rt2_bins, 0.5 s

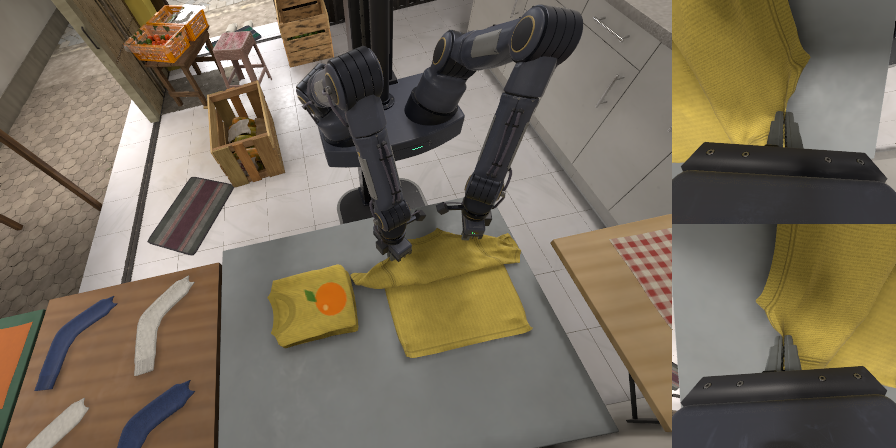R 476 -113 38, 2 0 -100, 93 38 2, 2. L 471 114 40, 3 0 -100, -94 34 -3, 2. Base. Camera 866 -241 911, -53 -1 -85, 20 97 -14

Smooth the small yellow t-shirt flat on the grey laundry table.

0 128 128 180 129 116 123 254 128 129 180 128 117 131 255 128 128 128
